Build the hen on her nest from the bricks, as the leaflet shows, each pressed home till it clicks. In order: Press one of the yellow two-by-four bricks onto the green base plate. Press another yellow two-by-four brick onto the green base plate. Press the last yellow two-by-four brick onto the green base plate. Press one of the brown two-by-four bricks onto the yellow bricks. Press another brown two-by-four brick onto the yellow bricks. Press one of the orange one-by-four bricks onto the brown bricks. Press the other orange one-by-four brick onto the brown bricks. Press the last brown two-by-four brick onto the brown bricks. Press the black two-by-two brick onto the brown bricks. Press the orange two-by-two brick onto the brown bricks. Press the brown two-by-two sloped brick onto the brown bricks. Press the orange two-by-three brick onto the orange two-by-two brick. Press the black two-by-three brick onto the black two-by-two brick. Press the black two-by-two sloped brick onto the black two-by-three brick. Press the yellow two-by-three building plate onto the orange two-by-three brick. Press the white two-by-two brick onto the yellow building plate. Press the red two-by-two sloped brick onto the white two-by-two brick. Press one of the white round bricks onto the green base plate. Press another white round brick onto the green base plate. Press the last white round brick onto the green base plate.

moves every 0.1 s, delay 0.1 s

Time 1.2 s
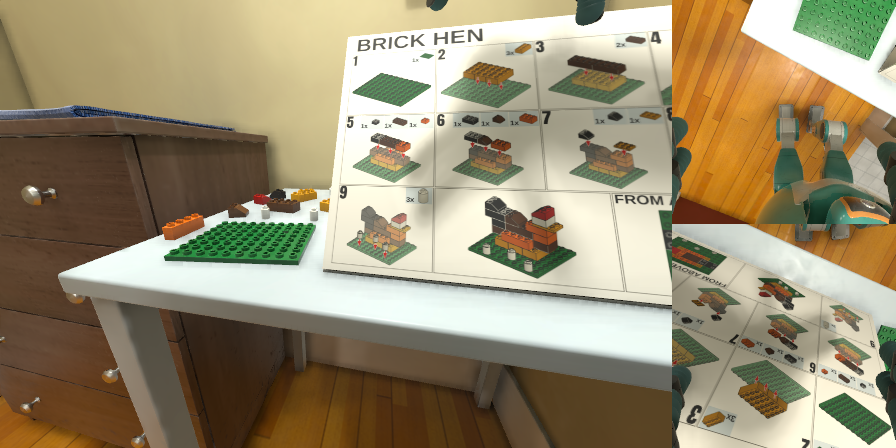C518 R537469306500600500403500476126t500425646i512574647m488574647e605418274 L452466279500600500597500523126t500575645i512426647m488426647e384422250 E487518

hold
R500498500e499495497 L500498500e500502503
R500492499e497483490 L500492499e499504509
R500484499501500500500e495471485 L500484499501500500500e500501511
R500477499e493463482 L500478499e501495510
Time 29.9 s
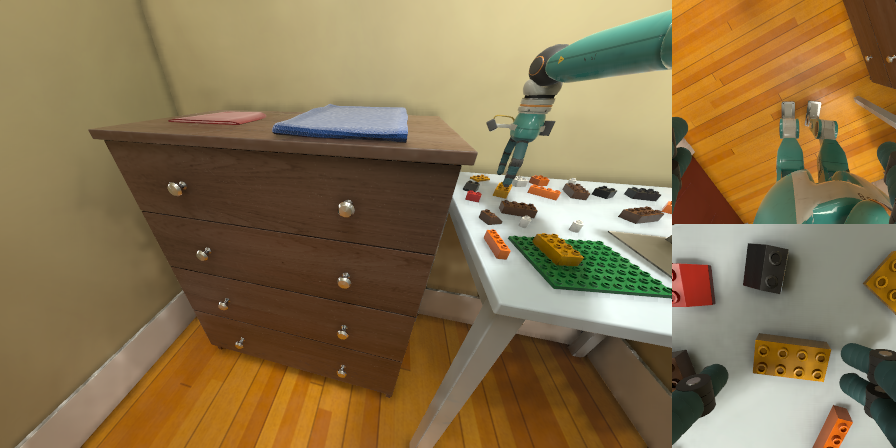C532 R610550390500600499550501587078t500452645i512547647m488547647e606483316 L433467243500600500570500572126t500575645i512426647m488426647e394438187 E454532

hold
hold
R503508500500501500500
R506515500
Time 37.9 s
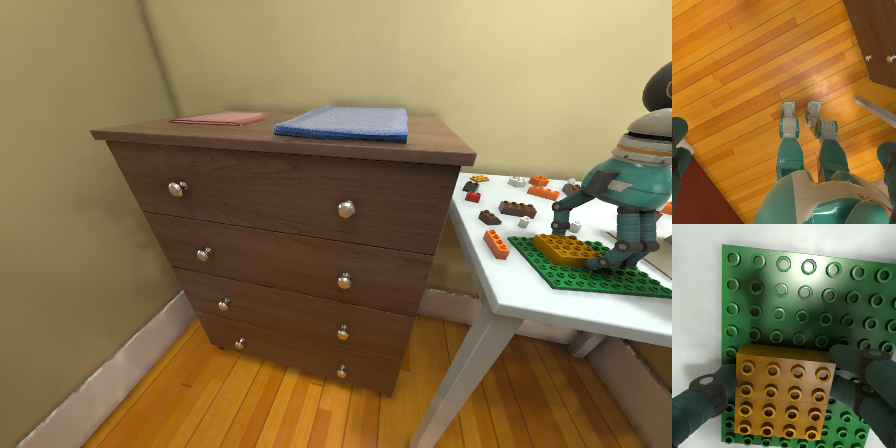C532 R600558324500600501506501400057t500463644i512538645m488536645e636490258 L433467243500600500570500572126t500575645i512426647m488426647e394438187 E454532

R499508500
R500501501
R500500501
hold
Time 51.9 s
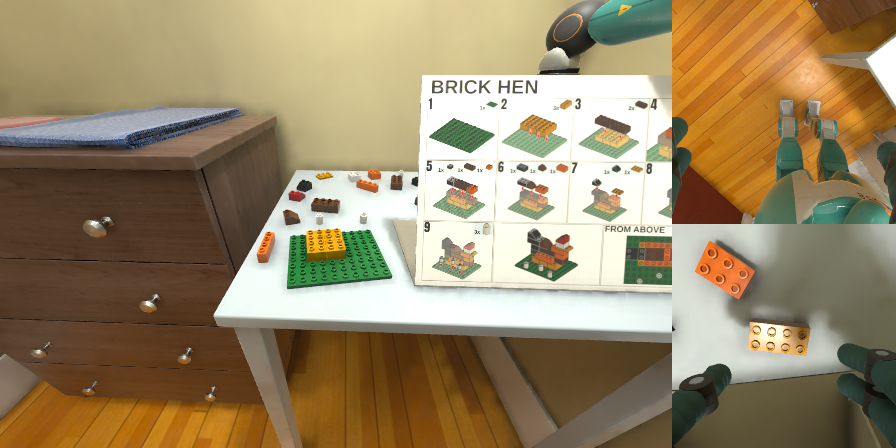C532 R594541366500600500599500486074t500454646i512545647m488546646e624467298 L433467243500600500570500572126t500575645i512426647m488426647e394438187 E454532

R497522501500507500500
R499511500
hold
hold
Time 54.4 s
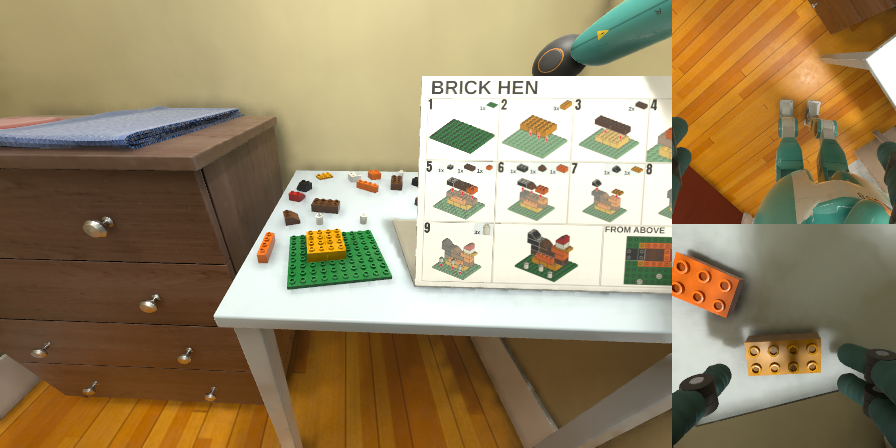C532 R593550366500600500597500474074t500454646i512545647m488546646e619457304 L433467243500600500570500572126t500575645i512426647m488426647e394438187 E454532

R499516499
R499518500
R499516500
R500510500
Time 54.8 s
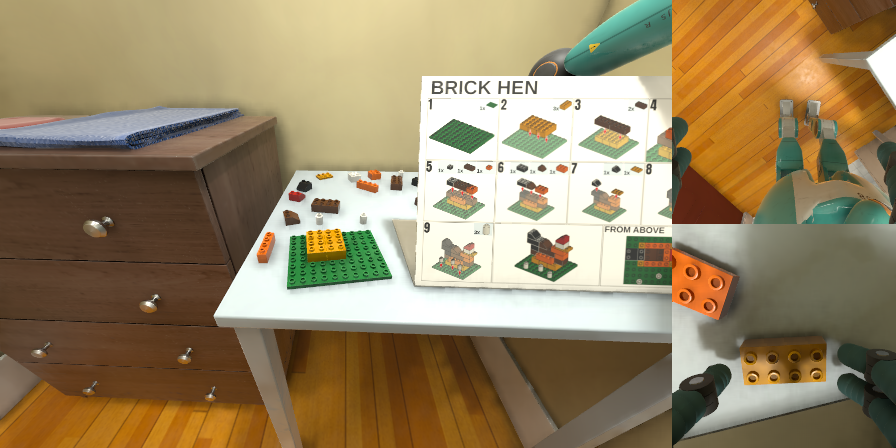C532 R592555366500600500597500474074t500454646i512545647m488546646e617458306 L433467243500600500570500572126t500575645i512426647m488426647e394438187 E454532

hold
hold
Rt500504500i500496500m500495500
Rt500512500i500488500m500488500
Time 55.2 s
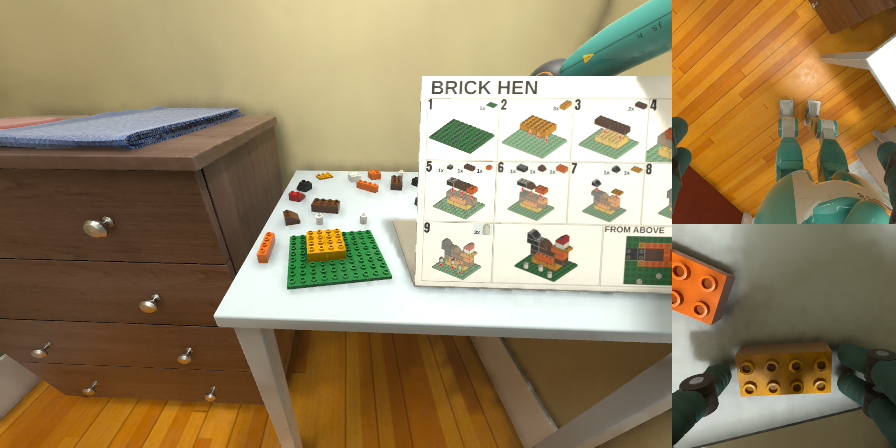C532 R592558366500600500596500474074t500454646i512545647m488545646e616459307 L433467243500600500570500572126t500575645i512426647m488426647e394438187 E454532

Rt500508500i500493500m500493500
Rt500508499i500493500m500493500
Rt500519496i500486498m500486498
Rt500531491i500476495m500476495
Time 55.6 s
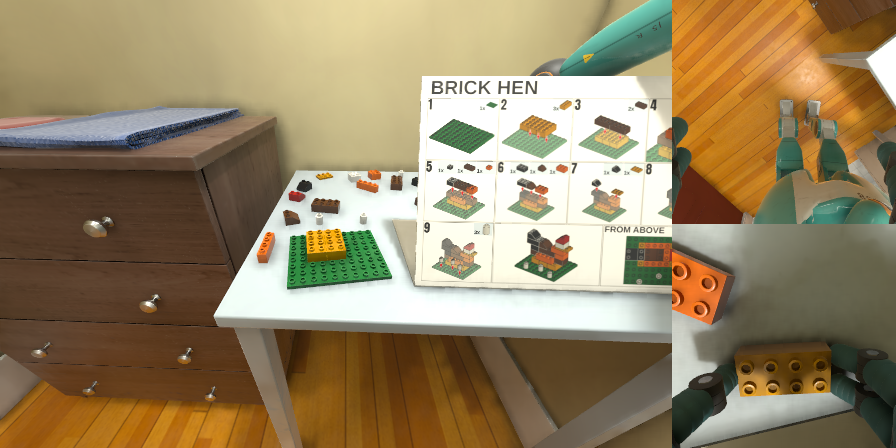C532 R592558366500600500596500474059t500462645i512538647m488538646e617459307 L433467243500600500570500572126t500575645i512426647m488426647e394438187 E454532

Rt500532490i500475494m500475494
Rt500534489i500472493m500472493
Rt500533489
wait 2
R500489500
R500479500
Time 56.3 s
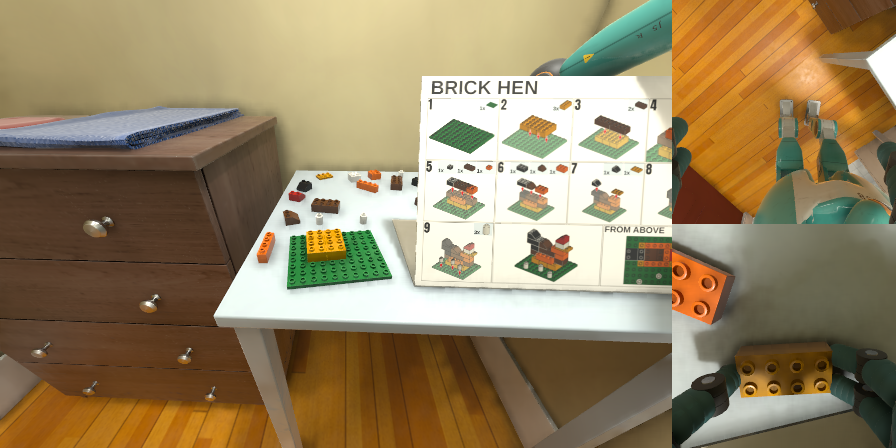C532 R592557366500600500596500474057t500463645i512537647m488537646e617459307 L433467243500600500570500572126t500575645i512426647m488426647e394438187 E454532

R500476500
R501479500
R501488500
R500496500
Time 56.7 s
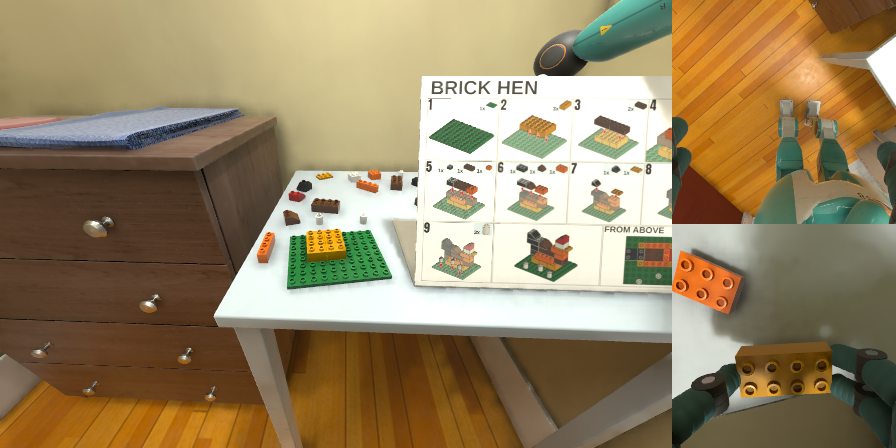C532 R593548366500600500597500474057t500463645i512537647m488537646e619457304 L433467243500600500570500572126t500575645i512426647m488426647e394438187 E454532

hold
hold
B501500501
B506500511
B514501528
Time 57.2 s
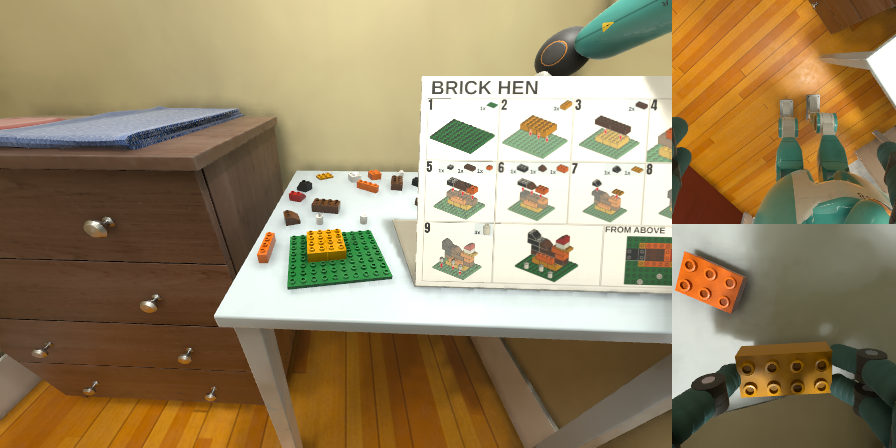C532 R592547366500600500597500474057t500463645i512537647m488538646e619457303 L433467243500600500570500572126t500575645i512426647m488426647e394438187 E454532

B522501545
B527502555
B528502555
B523501544
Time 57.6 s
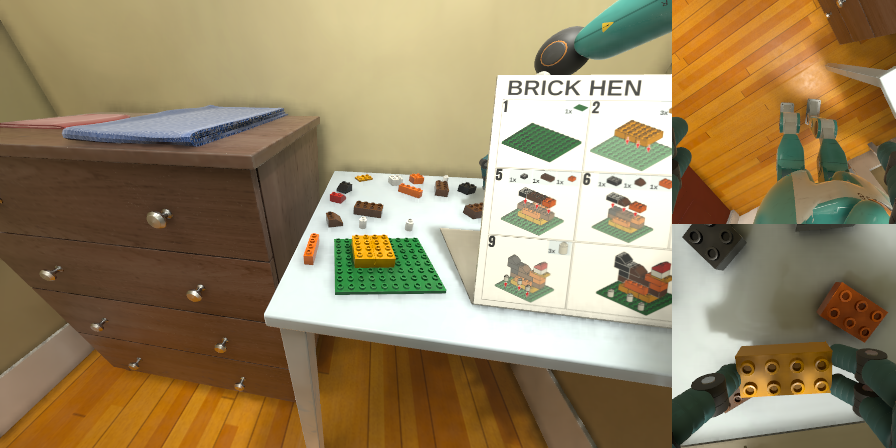C532 R592548366500600500597500474057t500463645i512537647m488537646e623456300 L433467243500600500570500572126t500575645i512426647m488426647e395438188 E454532

B513500527
hold
hold
hold
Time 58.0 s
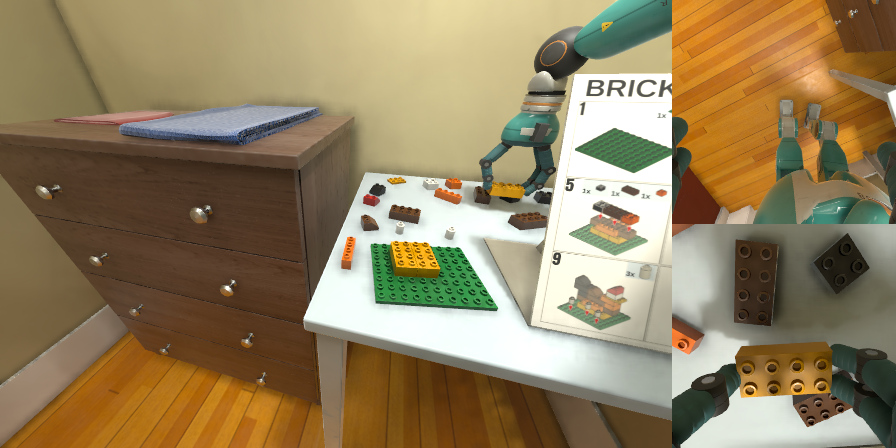C532 R593547366500600500597500474057t500463645i512537647m488537646e619456304 L433467243500600500570500572126t500575645i512426647m488426647e394438186 E454532

hold
hold
hold
hold
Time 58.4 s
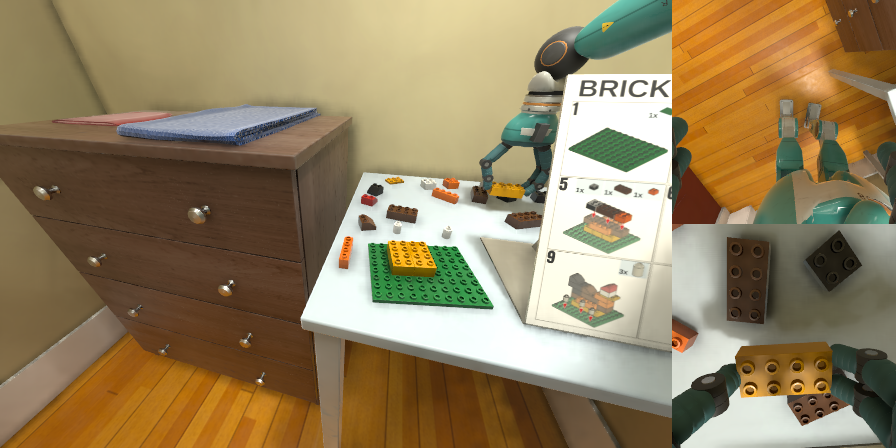C532 R592547366500600500597500474057t500463645i512537647m488537646e619456303 L433467243500600500570500572126t500575645i512426647m488426647e394438187 E454532

hold
hold
hold
R500492500e504504496
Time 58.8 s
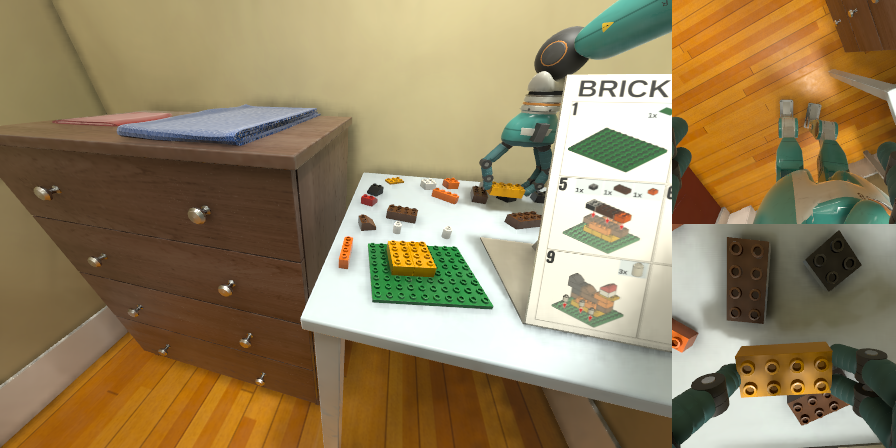C532 R592548366500600500597500474057t500463645i512537647m488537646e619457303 L433467243500600500570500572126t500575645i512426647m488426647e394438187 E454532

R500485500e508509492
R500483500
R500485500
R500491500
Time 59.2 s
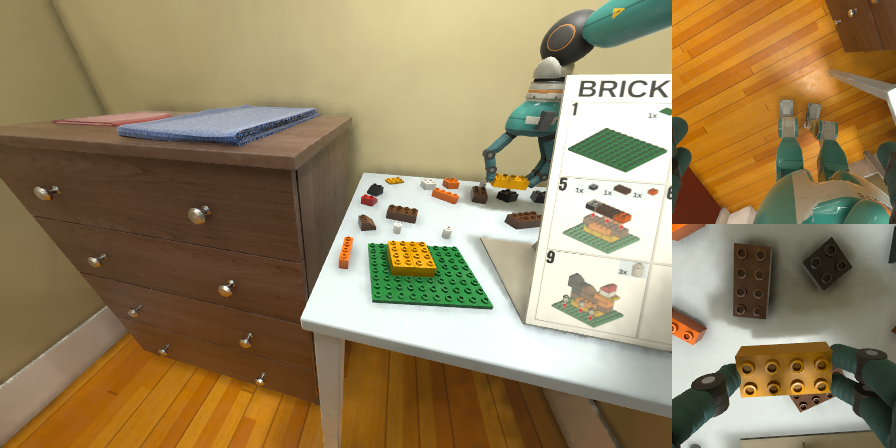C532 R593542366500600500597500474057t500463645i512537647m488537646e621459301 L433467243500600500570500572126t500575645i512426647m488426647e394438187 E454532

hold
hold
hold
R491501495500496500500
R480501488500491500500e503506497
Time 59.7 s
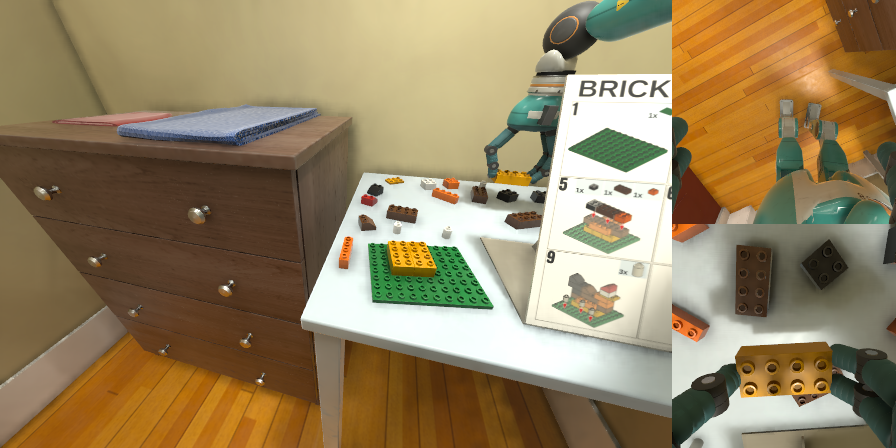C532 R593540366500600500597500474057t500463645i512537647m488537646e622458301 L433467243500600500570500572126t500575645i512426647m488426647e394438187 E454532

R470500482500484500500e504509496
R463500478500477500500
R459501475500471500500
R458501475500467500500
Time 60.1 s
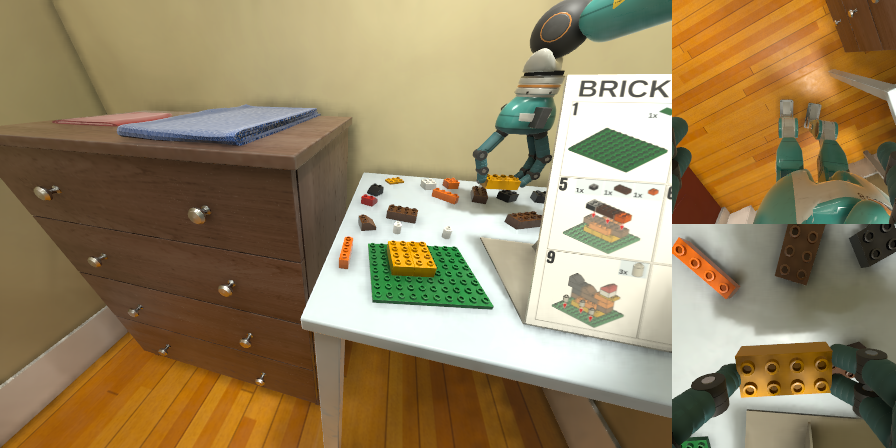C532 R581541359500600500600500496057t500463645i512537647m488537646e623461300 L433467243500600500570500572126t500575645i512426647m488426647e394438187 E454532

R459500475499465500500
R461500476499465500500
R462501476500464500500
R462501476500464500500e483486516
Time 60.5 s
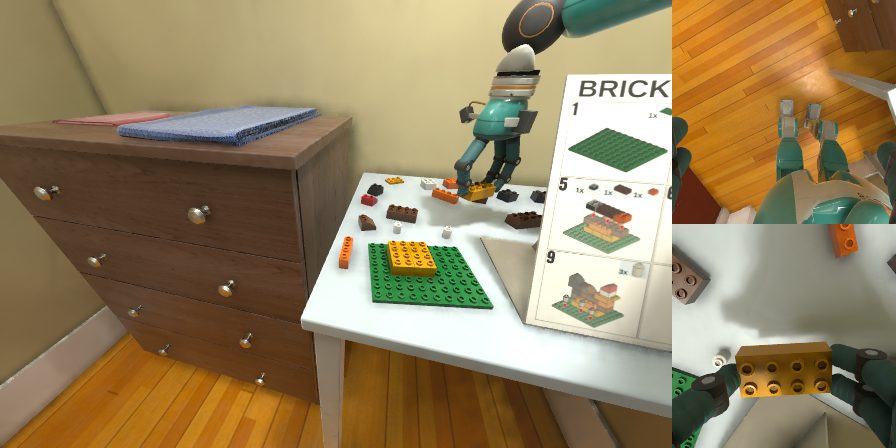C532 R564541348501600500589499546057t500463645i512537647m488537646e619458304 L433467243500600500570500572126t500575645i512426647m488426647e394438187 E454532

R462501474500464500500e480481517
R464501472500466501500
R469501469500469501500
R475501469500473500500
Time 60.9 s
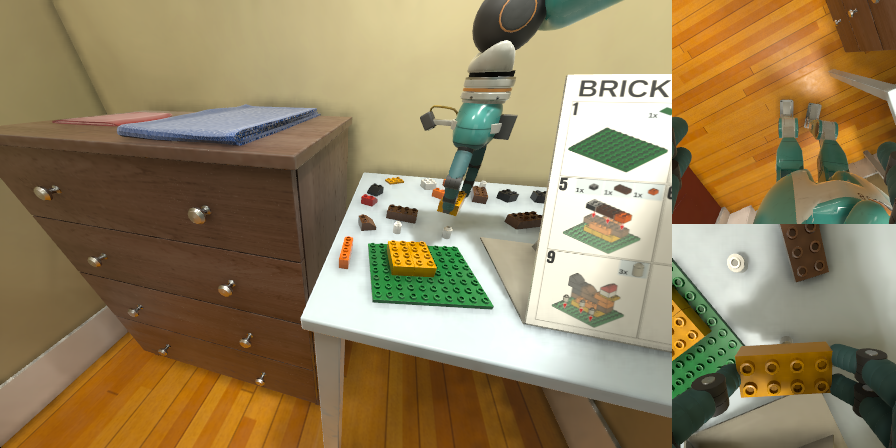C532 R546541335500600502548498588057t500463645i512537647m488537646e609450312 L433467243500600500570500572126t500575645i512426647m488426647e394438187 E454532

R485501474500480500500
R492502479499486500500
R495505477499488501500
R496509475500488501500
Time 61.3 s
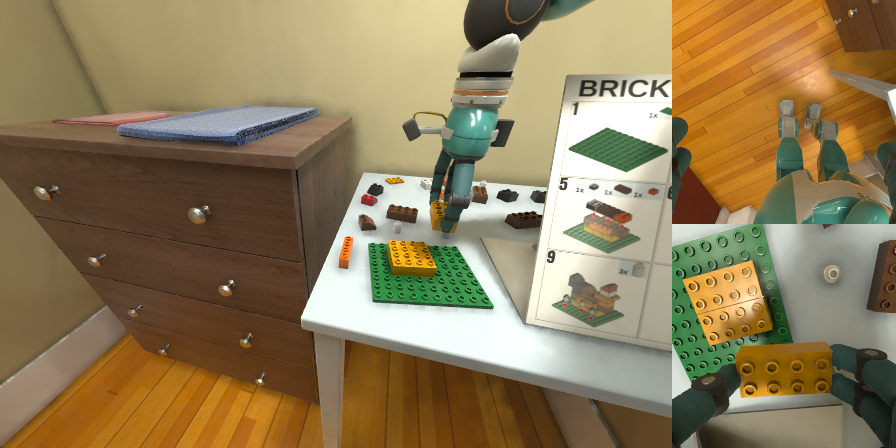C532 R540542325501600502524498597057t500463645i512537647m488537646e605447314 L433467243500600500570500572126t500575645i512426647m488426647e394438187 E454532

R497514481500491500500
R498517490500495500500
R499512496500498500500
hold
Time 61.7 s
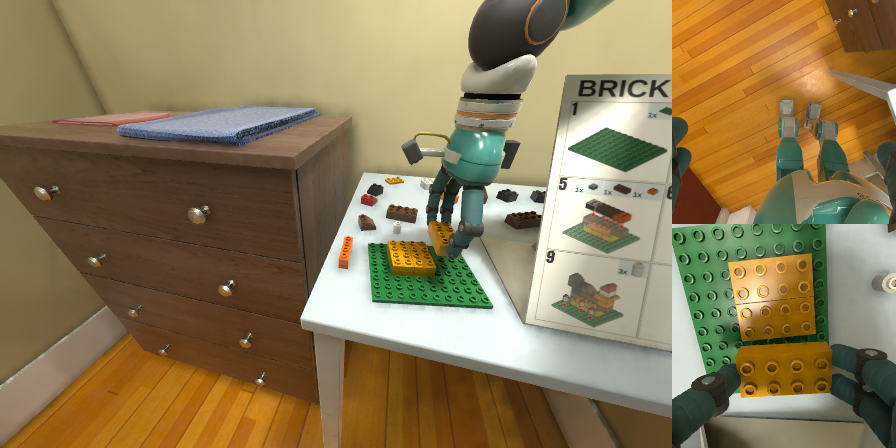C532 R539548317500600502510498599057t500463645i512537647m488537646e598443318 L433467243500600500570500572126t500575645i512426647m488426647e394438187 E454532

hold
hold
R502503500500498500500
R503507500500496499500
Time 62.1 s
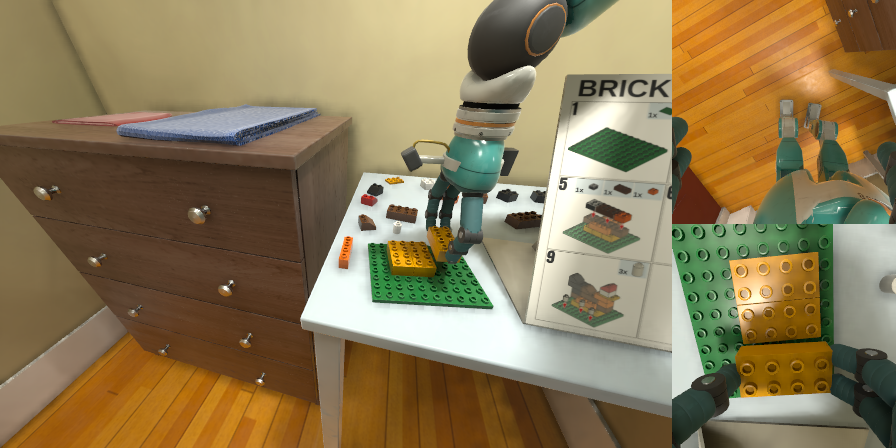C532 R539549316500600502510498600057t500463645i512537647m488537646e597442318 L433467243500600500570500572126t500575645i512426647m488426647e394438187 E454532

R503510500
R501511500
R499510500t500532490
R498508500
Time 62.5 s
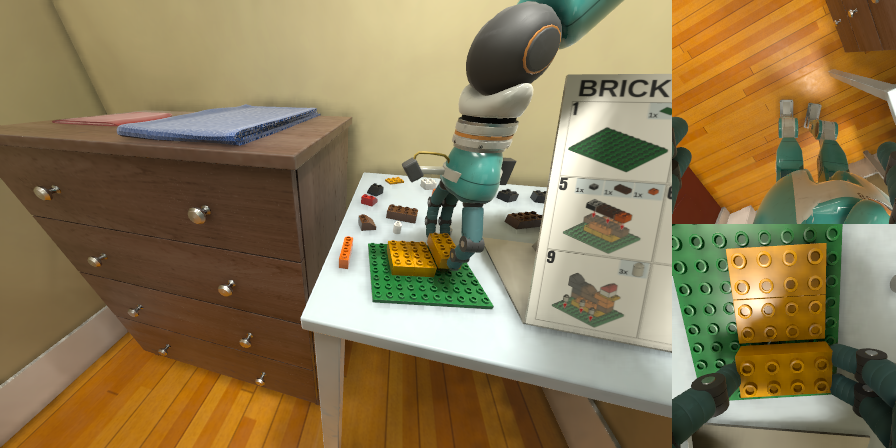C532 R540553316501600502506498600057t500463645i512537647m488537646e592441320 L433467243500600500570500572126t500575645i512426647m488426647e394438187 E454532

R499507500
R500506500e487496504
hold
R500501500
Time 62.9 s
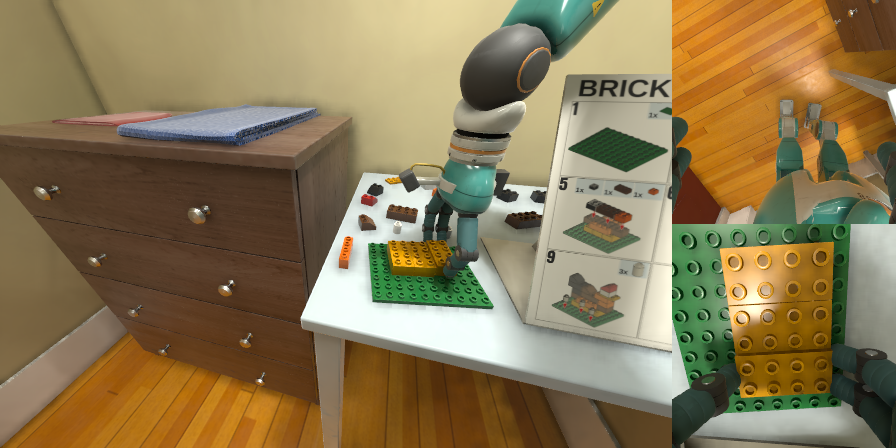C532 R540556316501600502506498600057t500463645i512537646m488537646e586439322 L433467243500600500570500572126t500575645i512426647m488426647e394438187 E454532

hold
hold
R500506500
R500510499500500501500
R501512499
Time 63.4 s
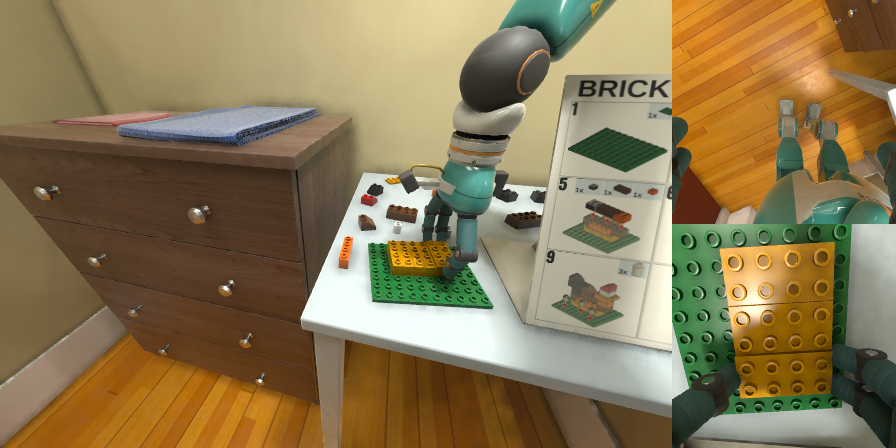C532 R539556316501600502506498600057t500463645i512537646m488537646e584439322 L433467243500600500570500572126t500575645i512426647m488426647e394438187 E454532

R501513499e484499506
R501513499e479498506
R501514499
R500501502 L500499502
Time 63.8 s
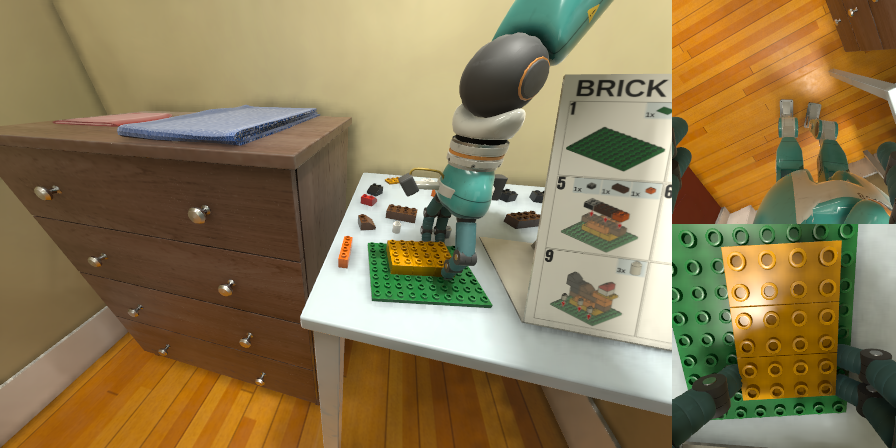C532 R539557316500600502506498600057t500466644i512540646m488540646e581437324 L433467243500600500570500572126t500575645i512426647m488426647e393438188 E454532

hold
hold
Rt500532490i500473495m500473495
hold
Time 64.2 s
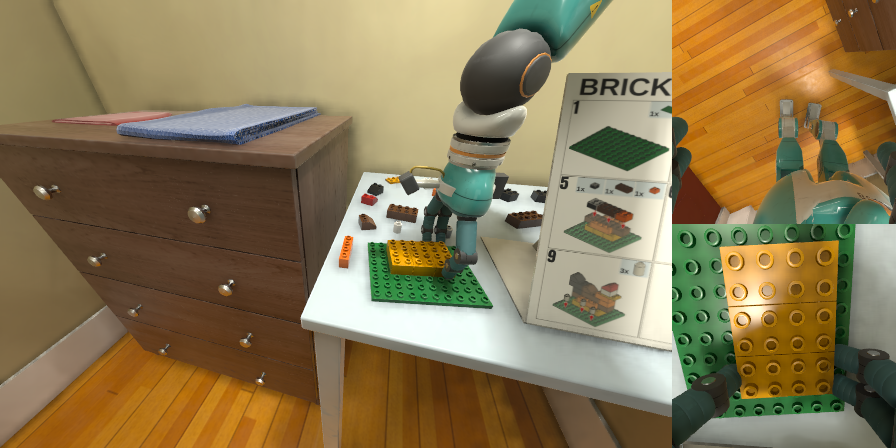C532 R539557316500600502507498600057t500464644i512538646m488538646e582437323 L433467243500600500570500572126t500575645i512426647m488426647e394438187 E454532

R500501500
R500500500
Rt500525494i500479497m500479497
Rt500509498i500493499m500493499
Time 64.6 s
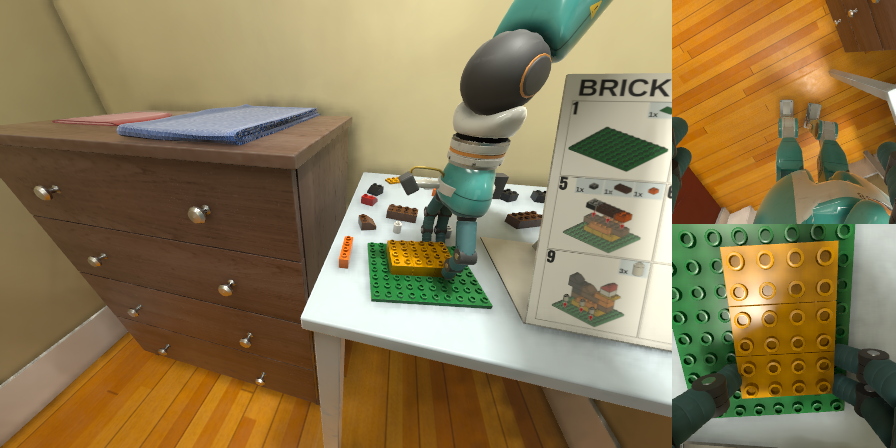C532 R539556316500600502507498600057t500464644i512538646m488538646e582437323 L433467243500600500570500572126t500575645i512426647m488426647e394438187 E454532

R501499500t500499500i500501500m500501500
Rt500498500i500502500m500502500
R500500500t500497500i500503500m500503500
Rt500497500i500504500m500504500
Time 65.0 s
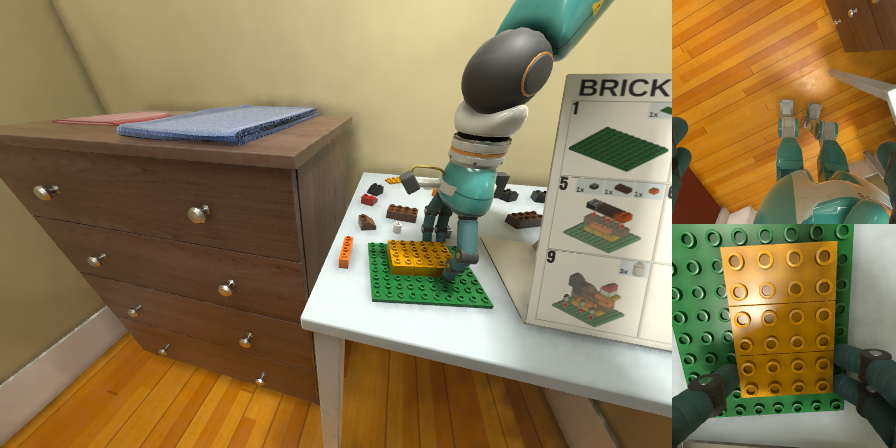C532 R540556316500600502506498600062t500461645i512541647m488541646e582437322 L433467243500600500570500572126t500575645i512426647m488426647e394438187 E454532

Rt500493500i500505500m500505500
Rt500494501i500502500m500502500
Rt500496501i500501500
R500498501t500505501i500496500m500495500e505502499
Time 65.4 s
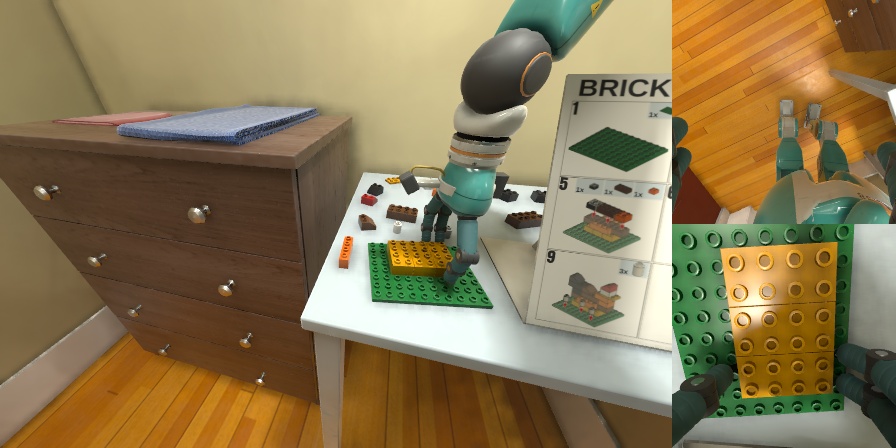C532 R539556316500600502506498600072t500455645i512544647m488544646e582437323 L433467243500600500570500572126t500575645i512426647m488426647e394438187 E454532

R499489505t500512500i500488500m500488500
R498481512t500512500i500488500m500488500
R495479528499504500500t500501500i500493500m500493500
R493482546499509500500t500508498i500494499m500494499
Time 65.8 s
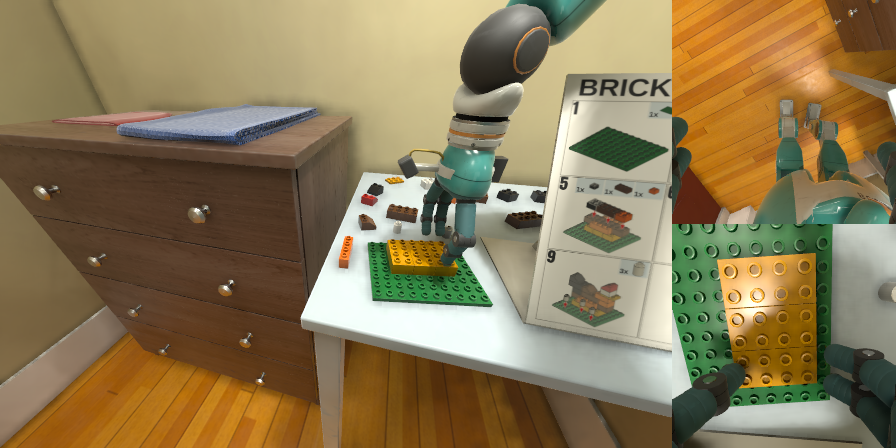C532 R538550322500600502509499600051t500465646i512534647m488533646e591438320 L433467243500600500570500572126t500575645i512426647m488426647e394438187 E454532

R490487557499513500500t500520495i500486497m500486497
R489491561499515499500t500505500i500496500m500497500 L499501501
R490496559499515499500t500507499i500493499m500493499
R491501553500513500500t500492503i500504502m500504502
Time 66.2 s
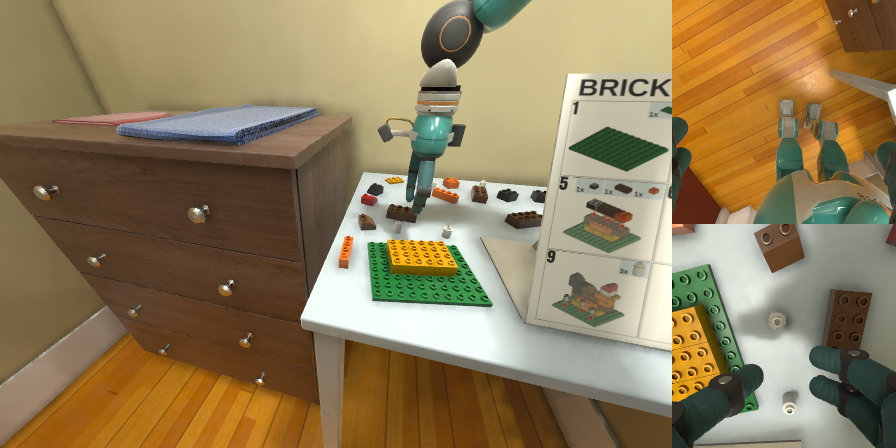C532 R534545344501600500526500596033t500476644i512526645m488526645e584435321 L433467243500600500570500572126t500575645i512426647m488426647e394438187 E454532

R494509537500508500500
R497514519501503500500i500504501
R499510507501501500500t500498500
R500504502
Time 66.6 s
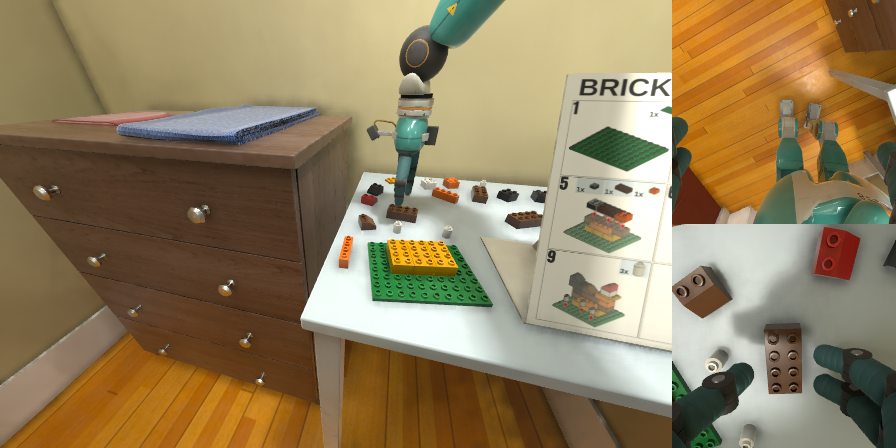C532 R532549358501600499536500593042t500470646i512529647m488529647e572437325 L433467243500600500570500572126t500575645i512426647m488426647e394438187 E454532

hold
hold
R501508498
R501515497500501501500
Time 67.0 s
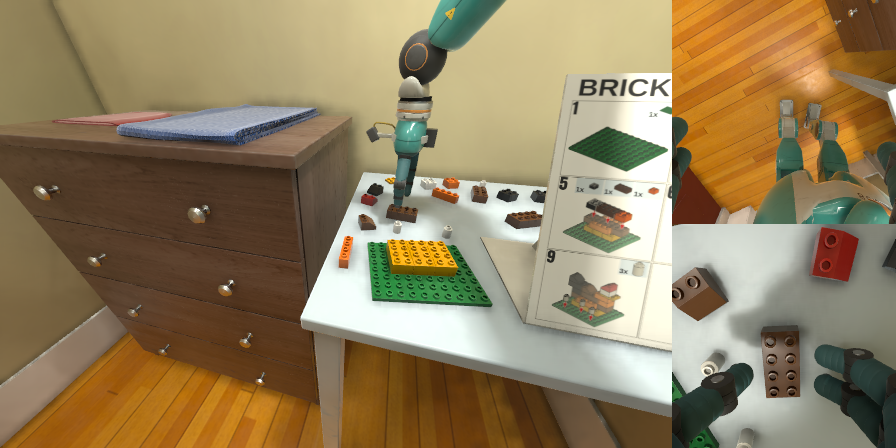C532 R532551357500600500536500593042t500470645i512529647m488529647e571437325 L433467243500600500570500572126t500575645i512426647m488426647e394438187 E454532

R501518498
R500516499
R500510500
hold
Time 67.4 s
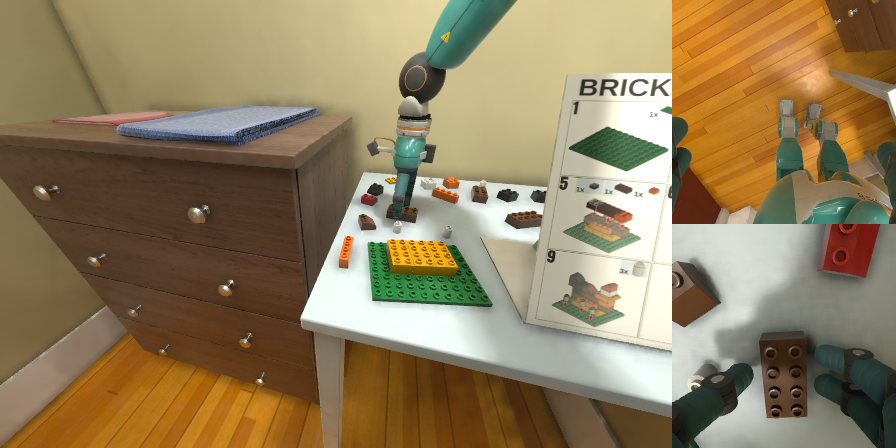C532 R532557357500600499537501593042t500470645i512529647m488529647e568440327 L433467243500600500570500572126t500575645i512426647m488426647e394438187 E454532

hold
Rt500504500i500496500m500496500
Rt500512500i500488500m500488500
Rt500509500i500491500m500492500
Rt500508498i500493498m500493498
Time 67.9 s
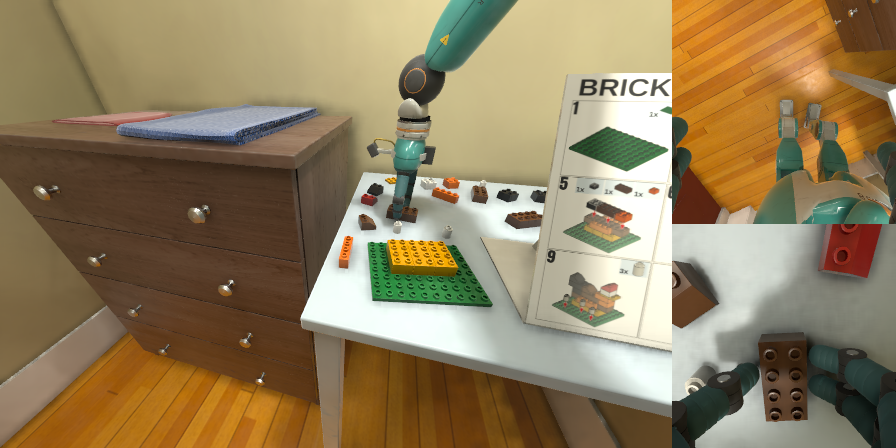C532 R532557357500600500537501593030t500476646i512523647m488523647e568440327 L433467243500600500570500572126t500575645i512426647m488426647e394438187 E454532

Rt500517493i500487495m500486495
Rt500528486i500479491m500478491
Rt500529485i500478491m500477490
Rt500529485i500476491m500475490
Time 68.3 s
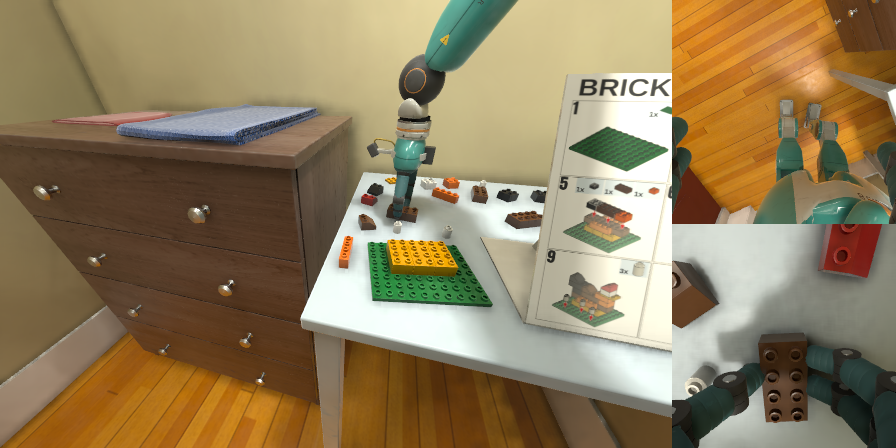C532 R532557357500600500537501593025t500479644i512521646m488521646e568440327 L433467243500600500570500572126t500575645i512426647m488426647e394438187 E454532

Rt500529486
hold
hold
R501488496
R501477490500499500500
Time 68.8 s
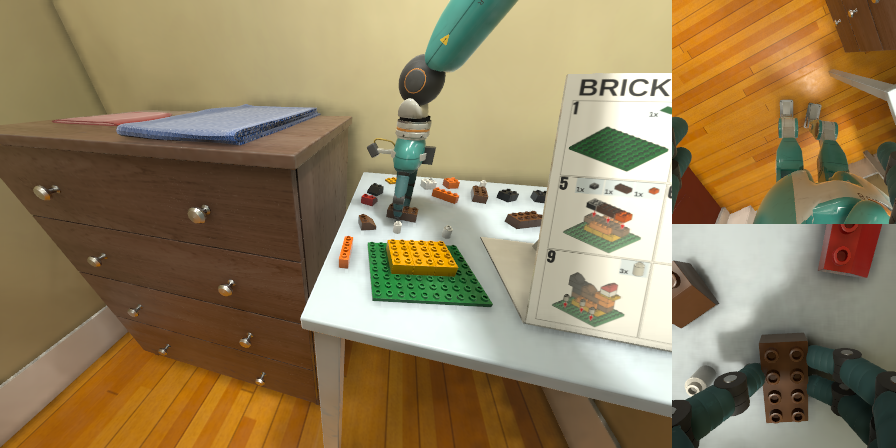C532 R532557357500600500537501593025t500479644i512521646m488521646e568440327 L433467243500600500570500572126t500575645i512426647m488426647e394438187 E454532

R502473473500495500500e527485490
R505476455500491499500
R507481444501486499500
R507486440501484500500
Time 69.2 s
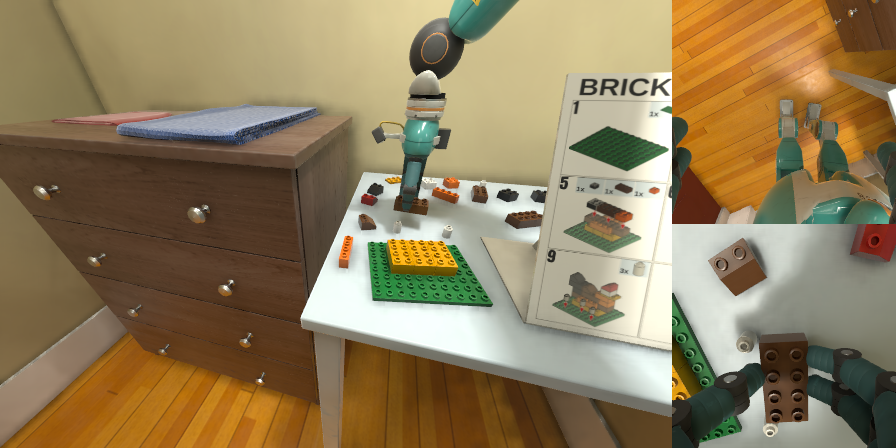C532 R534547346500600500530500595025t500479644i512521646m488521646e579434322 L433467243500600500570500572126t500575645i512426647m488426647e394438187 E454532

R506492440500485500500
R505498446500487500500e536528493
R504506464501492500500e507508499
R503512482500496500500e479485505
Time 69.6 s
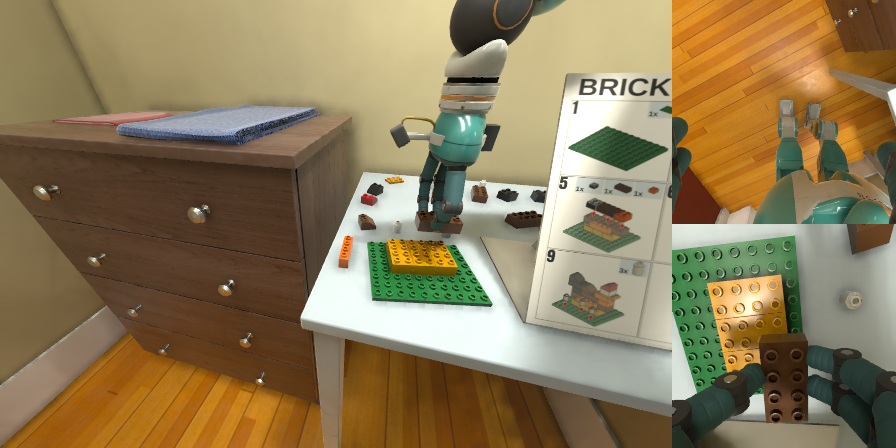C532 R537543321500600502509498600025t500479644i512521646m488521646e597441318 L433467243500600500570500572126t500575645i512426647m488426647e394438187 E454532

R501510493e478484505
R499504498e491495502
Re499500501
hold
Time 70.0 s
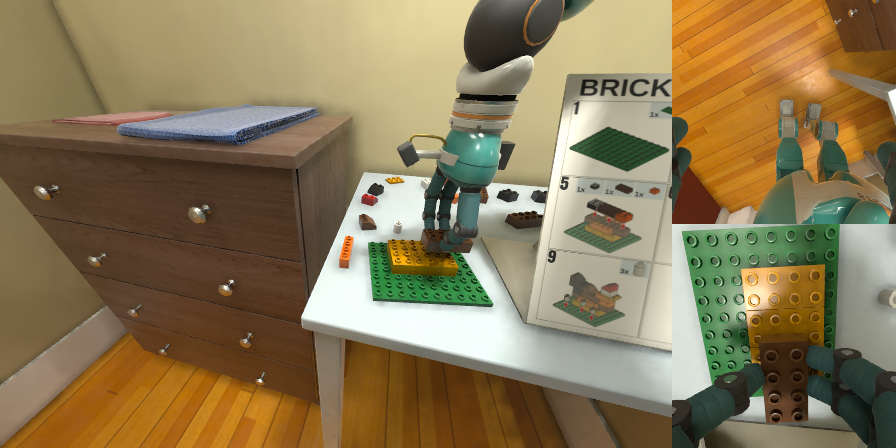C532 R538547316500600502505498600025t500479644i512521646m488521646e591436319 L433467243500600500570500572126t500575645i512426647m488426647e394438187 E454532

hold
hold
R500503502
R500505502500499500500
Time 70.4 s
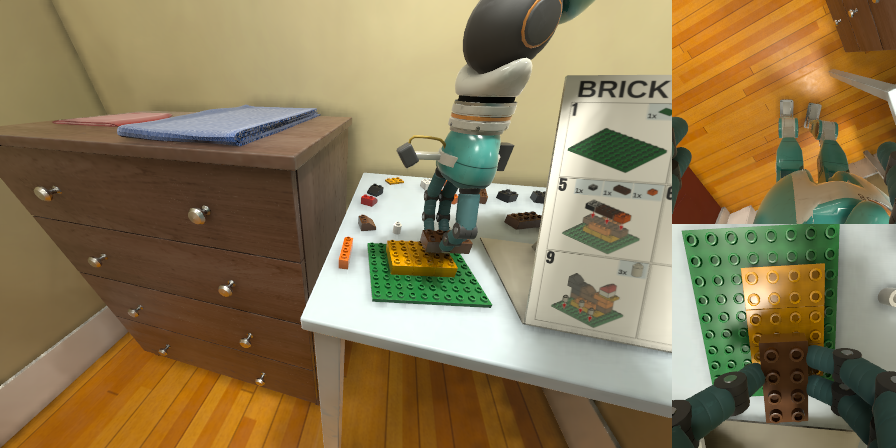C532 R538547316500600502505498600025t500479644i512521646m488521646e591437319 L433467243500600500570500572126t500575645i512426647m488426647e394438187 E454532

R500506502
R500506501
R500506500
R500505500
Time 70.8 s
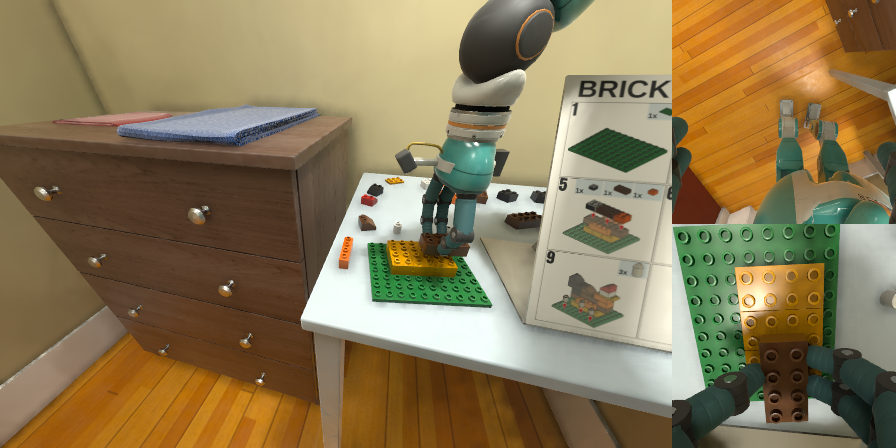C532 R538550317500600502505498600025t500479644i512521646m488521646e586435320 L433467243500600500570500572126t500575645i512426647m488426647e394438187 E454532

R500503500
hold
hold
R501506500
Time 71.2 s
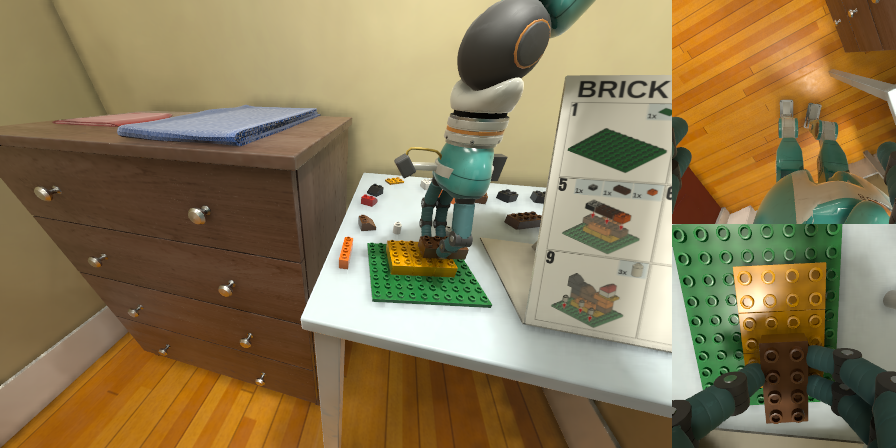C532 R537551317500600502505498600025t500479644i512521646m488521646e585435321 L433467243500600500570500572126t500575645i512426647m488426647e394438187 E454532

R501510499501500500500
R501511499
R502511499
R502512499
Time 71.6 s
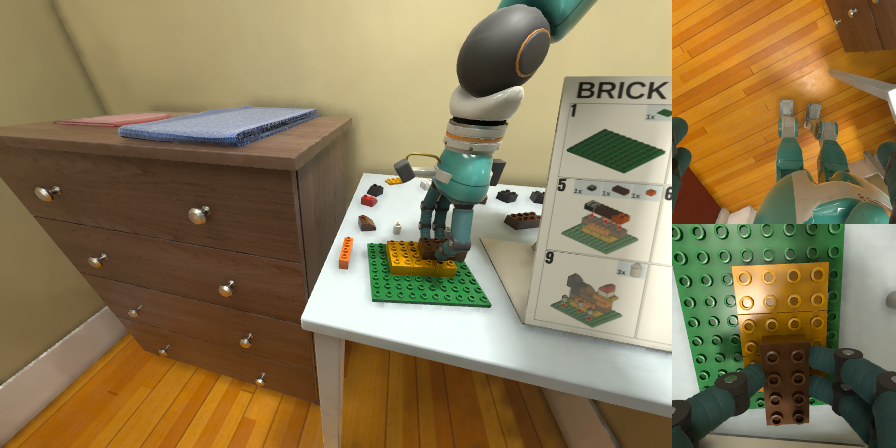C532 R537552317500600504504496600025t500480644i512522646m488522646e583435322 L433467243500600500570500572126t500575645i512426647m488426647e394439187 E454532

R502513499
hold
hold
hold
R502505502
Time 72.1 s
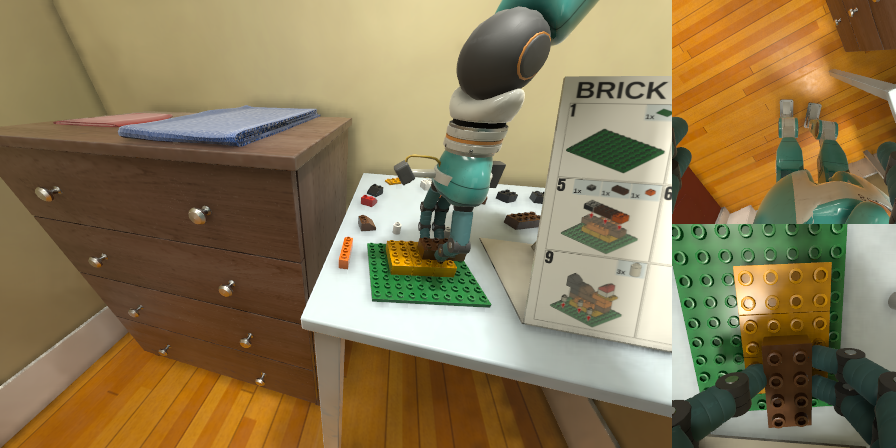C532 R537553317500600504504496600025t500481643i512523646m488523646e582435322 L433468243500600500570500572126t500575645i512426647m488426647e394439187 E454532

R501499502t500520492i500480494m500480494
R500498501t500507498i500493499m500493499
R500499499t500500499i500501500m500501500
Rt500499499i500502500m500502500
